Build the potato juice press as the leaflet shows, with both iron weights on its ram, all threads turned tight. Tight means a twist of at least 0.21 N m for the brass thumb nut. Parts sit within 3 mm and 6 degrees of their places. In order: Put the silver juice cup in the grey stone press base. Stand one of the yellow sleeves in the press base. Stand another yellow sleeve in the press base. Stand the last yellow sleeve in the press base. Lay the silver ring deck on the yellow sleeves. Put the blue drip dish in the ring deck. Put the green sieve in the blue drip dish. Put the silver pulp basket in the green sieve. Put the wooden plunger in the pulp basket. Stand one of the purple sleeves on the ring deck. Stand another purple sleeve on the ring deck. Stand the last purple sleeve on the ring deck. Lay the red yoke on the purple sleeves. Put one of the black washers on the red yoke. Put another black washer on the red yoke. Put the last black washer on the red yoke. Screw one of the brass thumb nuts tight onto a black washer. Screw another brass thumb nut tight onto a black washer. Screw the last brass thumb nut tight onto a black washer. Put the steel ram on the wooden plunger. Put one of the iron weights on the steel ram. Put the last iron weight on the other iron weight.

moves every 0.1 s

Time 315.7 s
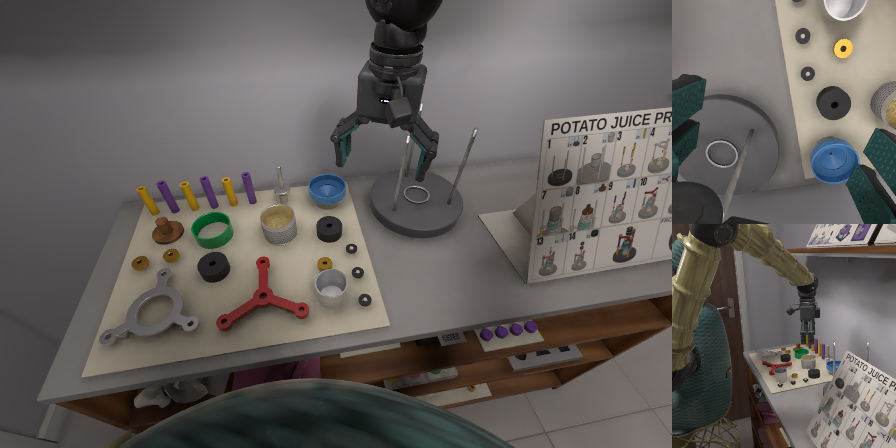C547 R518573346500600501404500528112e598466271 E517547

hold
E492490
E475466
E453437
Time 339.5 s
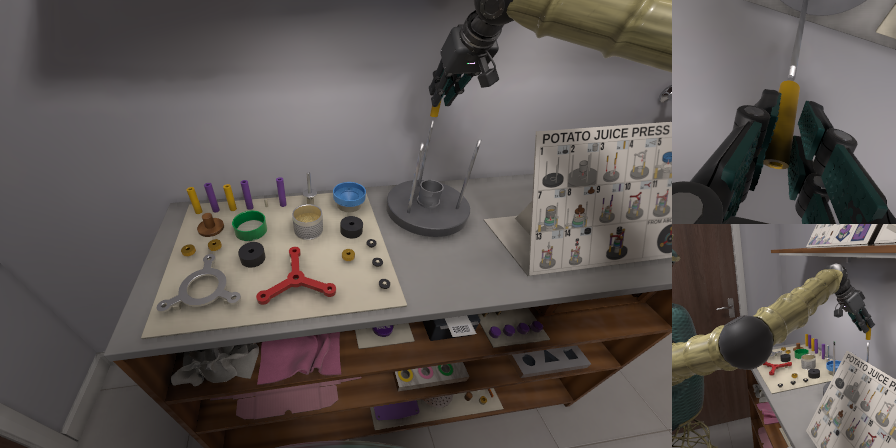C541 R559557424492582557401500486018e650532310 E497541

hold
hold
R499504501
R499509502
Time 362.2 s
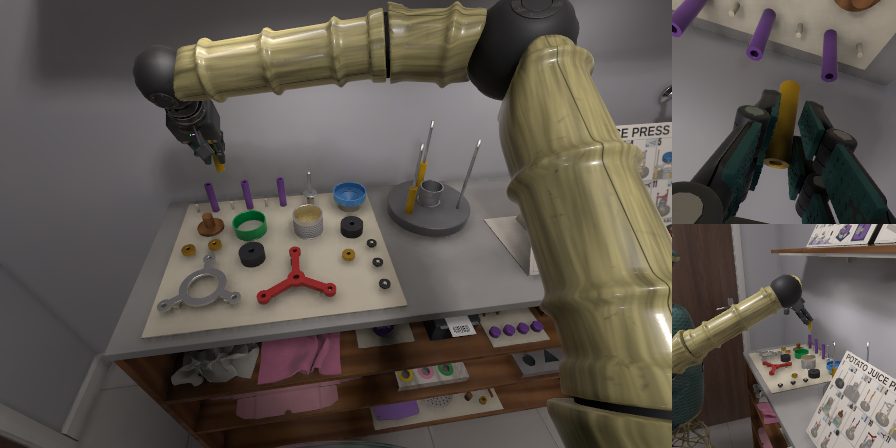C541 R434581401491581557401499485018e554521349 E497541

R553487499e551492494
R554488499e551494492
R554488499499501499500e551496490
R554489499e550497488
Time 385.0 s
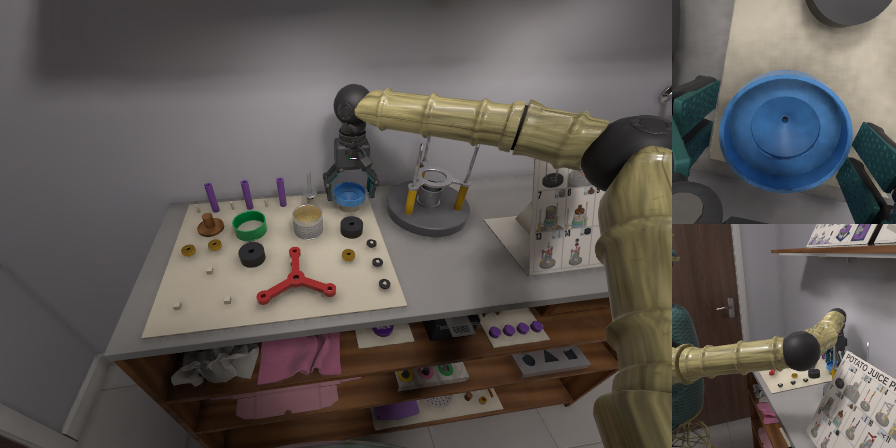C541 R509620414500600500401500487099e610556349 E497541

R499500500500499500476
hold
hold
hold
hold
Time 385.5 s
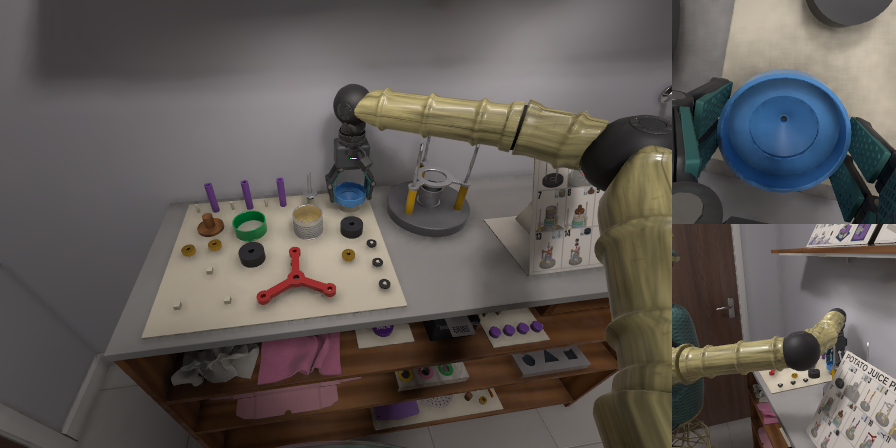C541 R509620414500600500401500486085e610556349 E497541

hold
R500486500
R500472500e501488497
R502462500e500485497
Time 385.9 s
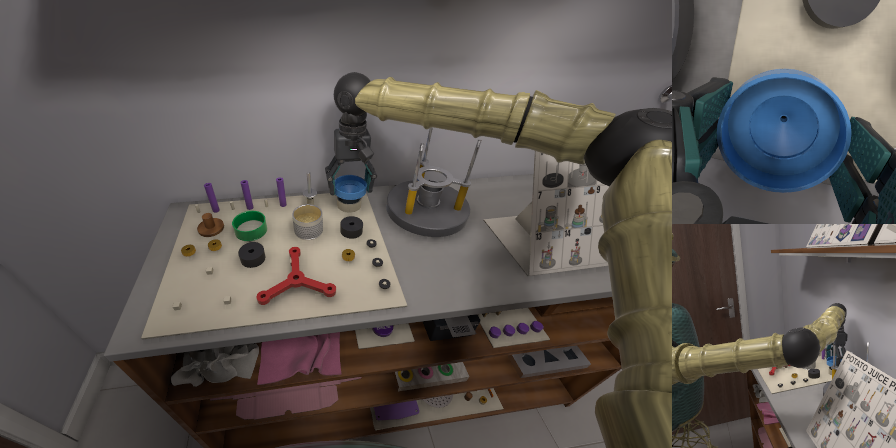C541 R509612414500600500401500486085e610554348 E497541

R505460501e500482496
R510459504e503482494
R515459505e505483493
R518461507e506485493
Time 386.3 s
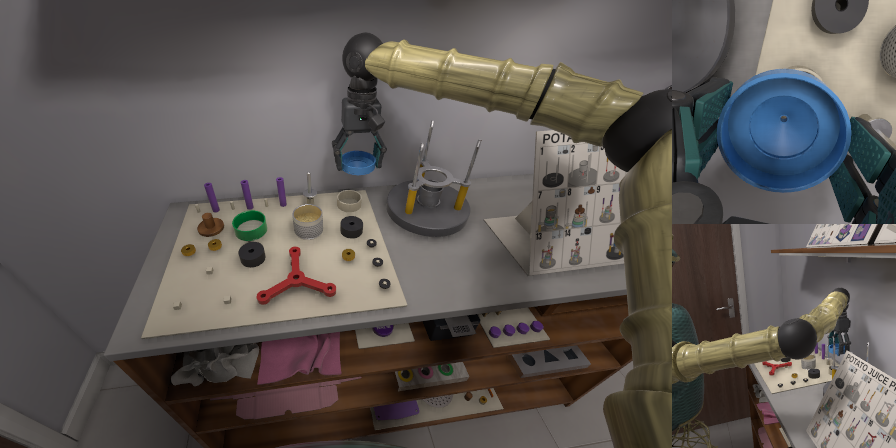C541 R514594416499600500401499486085e611546346 E497541

R519464507e506486493
R516473506e505489494
R515478505e504492495
R519476505e507492493
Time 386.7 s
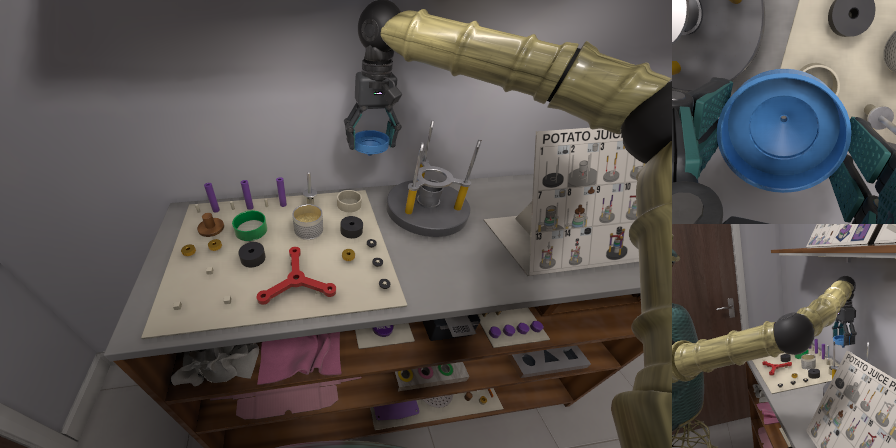C541 R522582419500600500401500486085e613541343 E497541

R527471505e512491490
R536470501e519491486
R542475496e524493483
R546483490
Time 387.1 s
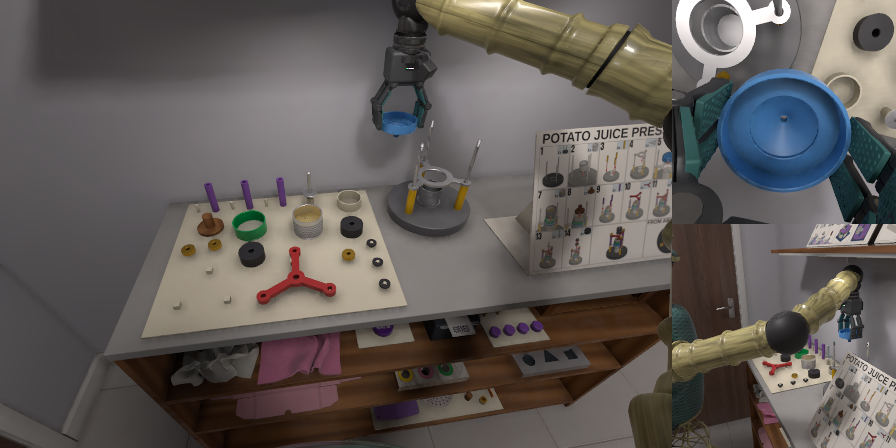C541 R538571418499600500401499486085e621538337 E497541

R547491485e534489472
R546497482
R543501481
R533509486
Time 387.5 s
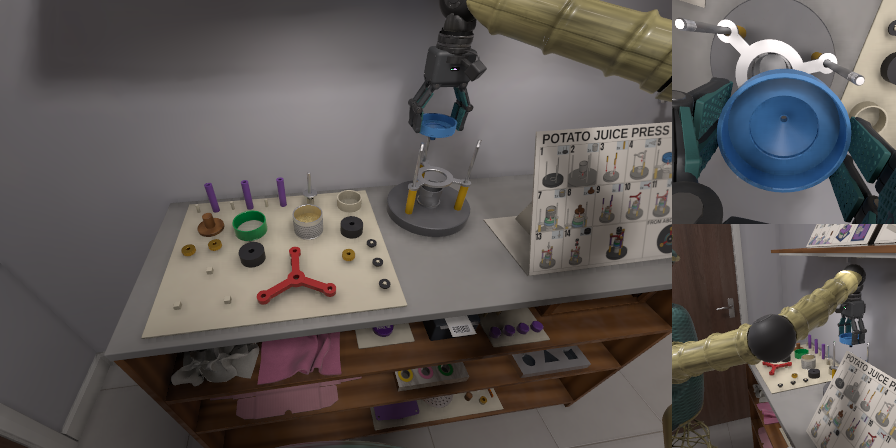C541 R557571411499600500401500486085e636536326 E497541

R520517491
R508528496e511515496
R502534499e508517499
R500534500e506515500
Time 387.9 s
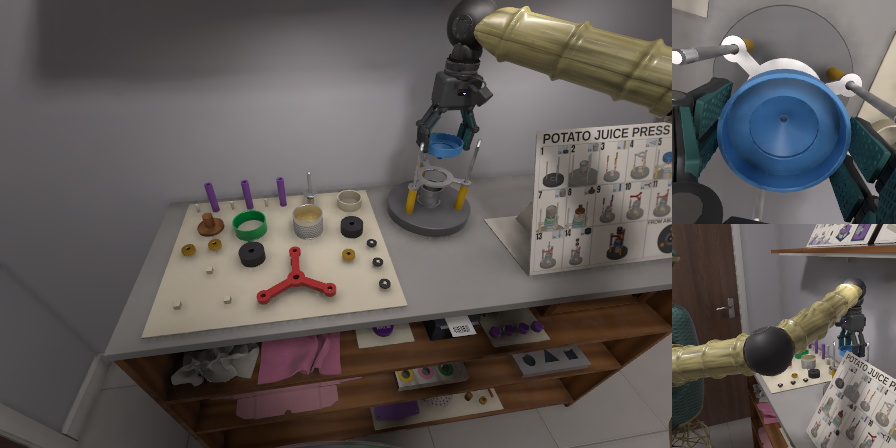C541 R561581409500600500401500486085e642541322 E497541

R499527500
R499515499
R499504499501500500500
hold
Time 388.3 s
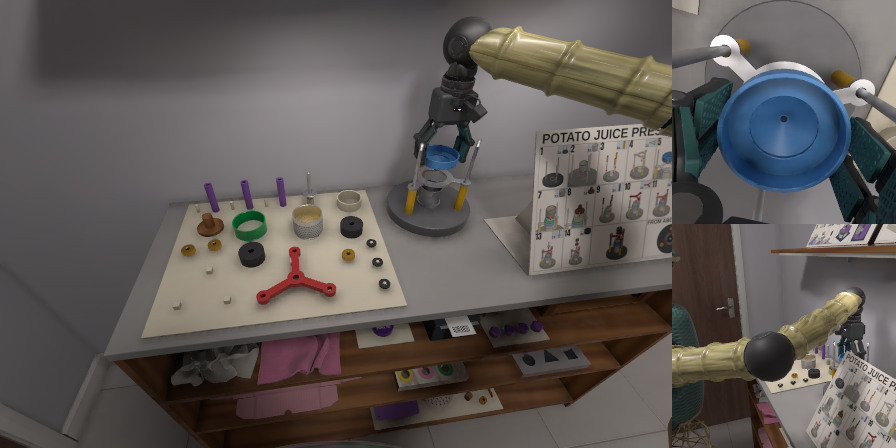C541 R561589409500600500401500486085e643544322 E497541

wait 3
R499499500
hold
R499499500
hold
hold
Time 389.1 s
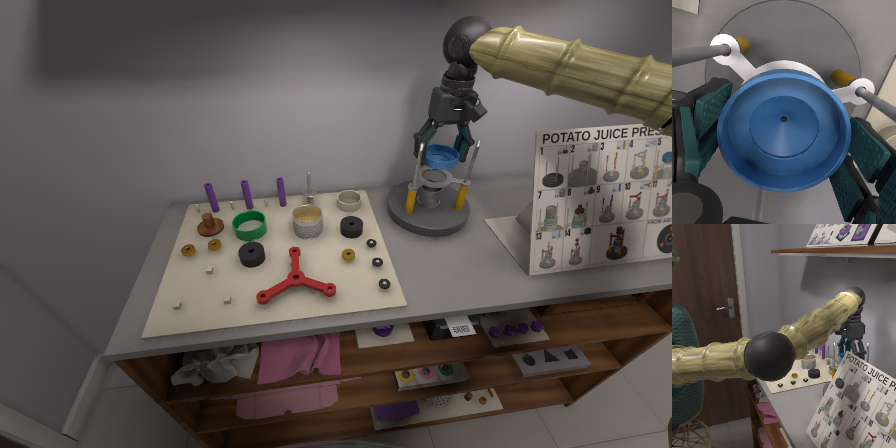C541 R561589409500600500401500486085e643544322 E497541

hold
R499503500
R500507500
R500509500
R500509500
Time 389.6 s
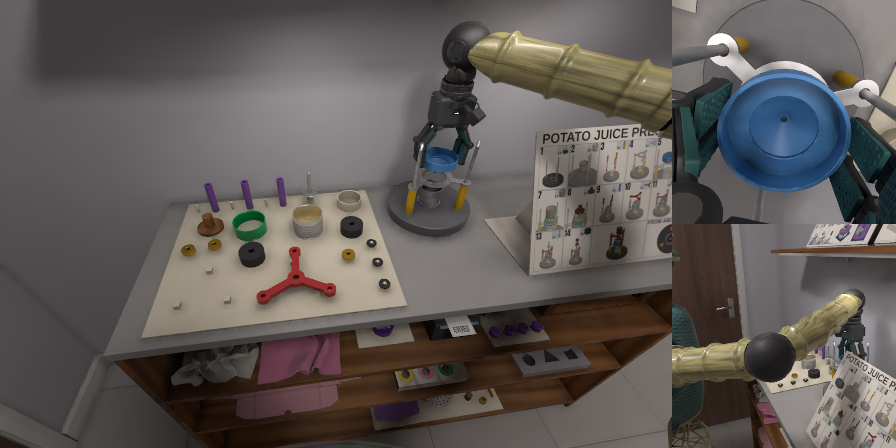C541 R561591410500600500401500486085e643545322 E497541

R499510500
R499510500
R499510500
R499510499e502506500
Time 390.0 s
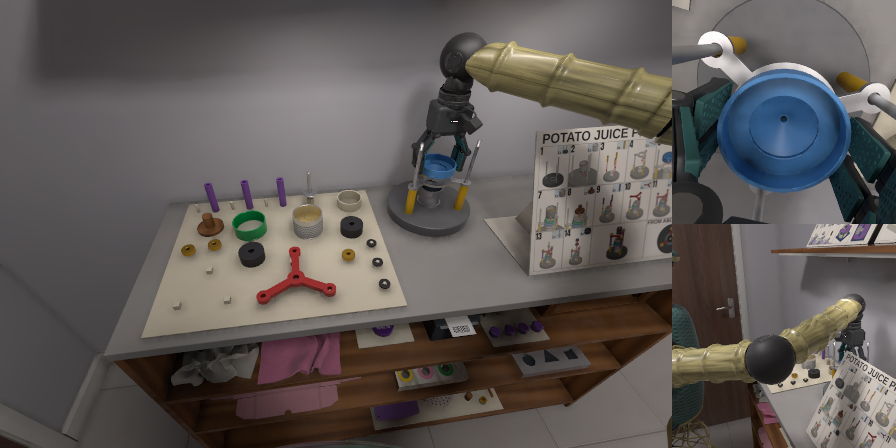C541 R561596410500600500401500486085e644546323 E497541

R499510499e502508501
R500509500
R500505500
hold
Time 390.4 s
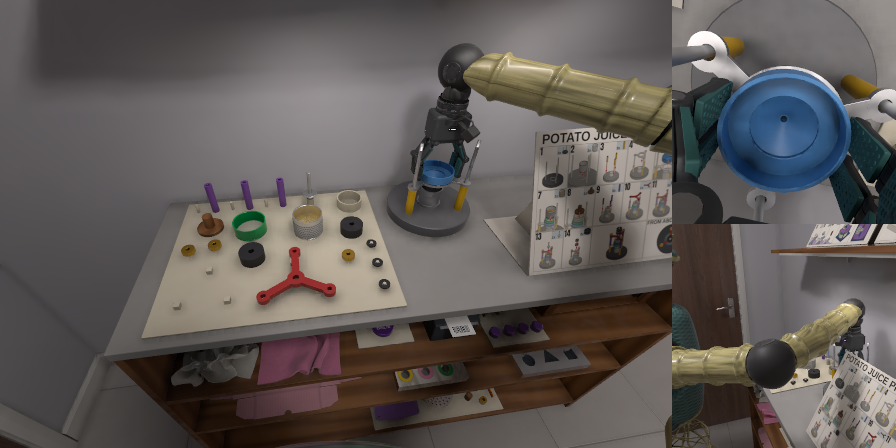C541 R561600410500600500401500486085e644548323 E497541

hold
hold
R499500500500500500514
hold
